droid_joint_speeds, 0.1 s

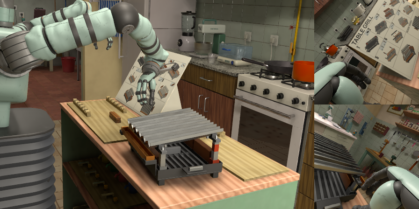R joints 116 44 -122 84 -118 147 -43, 450 -273 1017, -9 -37 -93, -82 -50 27, 31, tips 13 18 104, 18 61 105, 4 61 105. L joints 51 85 -18 99 120 -90 28, 509 371 1117, 0 -1 -100, -90 44 0, 40, tips 13 -13 104, 18 -65 105, 3 -66 105. Torso joints 248. Base. Camera -73 -1350 1340, 44 86 -27, 89 -45 4

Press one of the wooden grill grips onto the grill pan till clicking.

[-0.31, 0.13, 0.51, -0.14, 0.23, -0.05, 0.63, 0.62, 0.000, 0.000, 0.000, 0.000, 0.000, 0.000, 0.000, 0.000, 0.000, -0.01, 0.00, 0.00, 0.00, 0.00, 0.00, -0.01, 0.51, 0.000, 0.000, 0.000, 0.000, 0.000, 0.000, 0.000, 0.000, 0.000, 0.000, 0.000, 0.000, 0.00]
